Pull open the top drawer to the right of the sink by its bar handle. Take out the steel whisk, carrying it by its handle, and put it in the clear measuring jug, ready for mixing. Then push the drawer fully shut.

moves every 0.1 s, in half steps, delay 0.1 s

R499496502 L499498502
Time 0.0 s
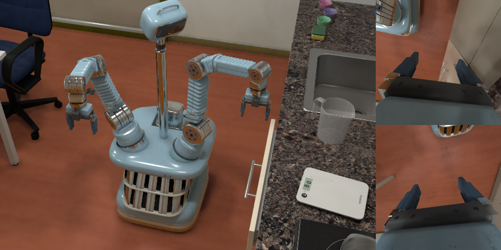C541 R393827625500600500597500474094e397797699 L574828647500600500597500474094e516794695

R499492502 L499492502
R499480502e500482500 L499478502e500482500
R501462503e499464502 L501462503e500464500
R501448503e500454500 L501448503e500454500
R499444502e501456496 L499446502e503456499
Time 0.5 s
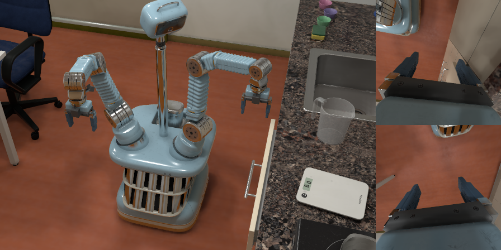C541 R393820625500600500597500474094e397791699 L574821647500600500597500474094e516788695

R499448502e503458497 L499448502e503458499
R499454502e503458499 L499454502e500458500
R499458502e499458502 L499458502e500458500
R499466502e496456505 L499466502e497456503
Re496472507 Le497472503
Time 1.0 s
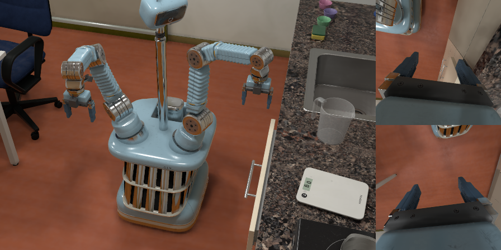C541 R393809625500600500597500474094e397780699 L574810647500600500597500474094e516777695

L501494503
hold
hold
hold
R529502495496504494500
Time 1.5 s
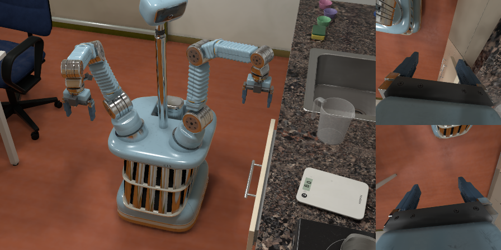C541 R393809625500600500597500474094e397779699 L574809647500600500597500474094e516776695

R561508489489508488500
R590512484485512482500
R604514480482514477500
R611514476483514475500
R611514476481514475500
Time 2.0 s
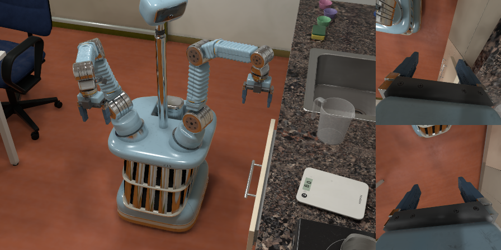C541 R415813620515598488592482465094e397779703 L574809647500600500597500474094e516776695

R613514477481514475500
R613514478481514475500
R613514478481514475500
R611514476481514475500
R611514476481512475500
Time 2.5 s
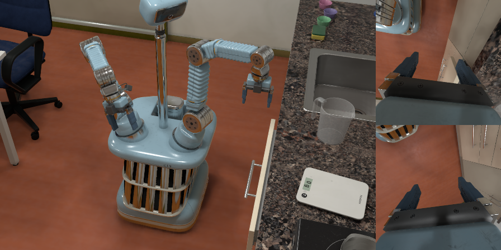C541 R444818613532590469580457459094e398778705 L574809647500600500597500474094e516776695

R613514477481512475500
R611512478479512474500
R611510478480510472500
R611512478482510473500
R611512478482508473500
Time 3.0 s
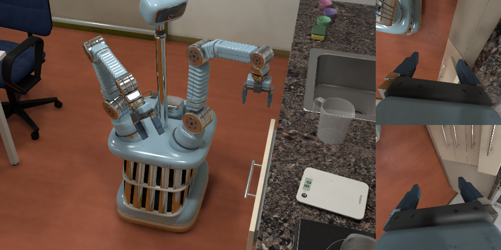C541 R473822607547574452564434460094e403777703 L574809647500600500597500474094e516776695

R611510478480508472500e547496484
R609510477479506474460
R611510478481506475460
R609510477482504473460
R608510479480502472463
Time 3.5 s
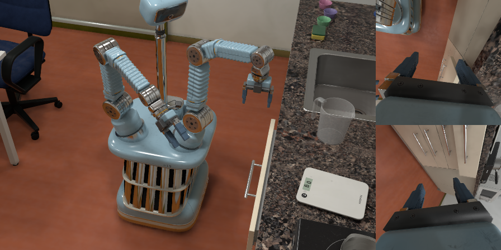C541 R502826601559554439544416469057e417777697 L574809647500600500597500474094e516776695

R608510479480502472500
R610510480480502472500
R608510481480500472500
R606508480480498472500
R606508480480498472500
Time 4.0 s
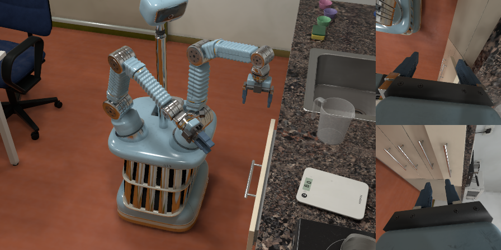C541 R530829595568527432522404484034e434782685 L574809647500600500597500474094e516776695

R608508481478496472500
R601508483480496472500e581552447
R583506485483496475500
R564504492487496483500
R533500496491498491500
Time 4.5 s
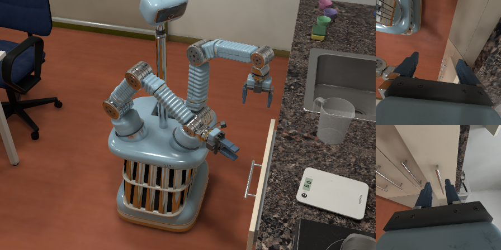C541 R553832591573503432502400498034e452794673 L574809647500600500597500474094e516776695

hold
R501494503
hold
hold
hold
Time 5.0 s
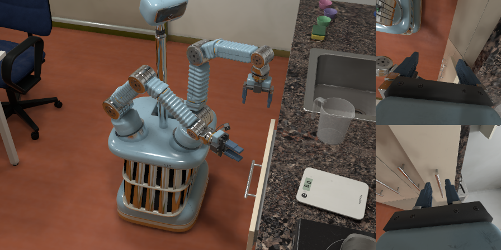C541 R555832591573500432500400500034e453795672 L574809647500600500597500474094e516776695

hold
R497494501
hold
hold
R499496504
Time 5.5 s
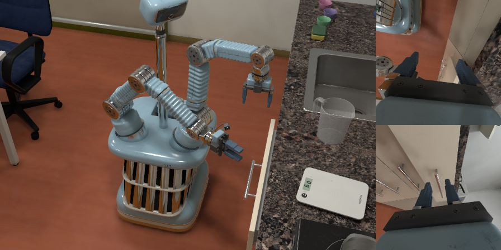C541 R555832591573500432500400500034e453795672 L574809647500600500597500474094e516776695

hold
hold
R517498480
R537500458
R547504448
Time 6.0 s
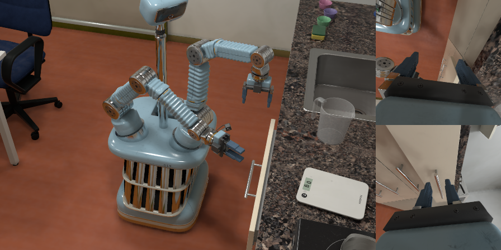C541 R559832587573500432500400500034e456798669 L574809647500600500597500474094e516776695

R543500453500502500500
R539498460
R534498469
R519498481
hold
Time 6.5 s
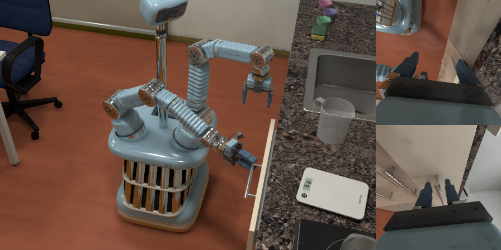C541 R568833577573500431500400500034e464809664 L574809647500600500597500474094e516776695

hold
R499496504500500500466
hold
hold
hold
